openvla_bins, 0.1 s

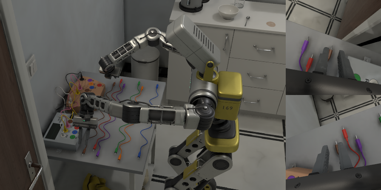R -171 -112 2213, 10 25 96, 96 25 -16, 21. L -283 223 1834, -12 99 10, -99 -13 1, 21. Base. Camera 1436, 1 -76 -65

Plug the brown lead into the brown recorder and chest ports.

128 133 132 133 128 122 48 128 133 132 122 134 129 48 128 128 128
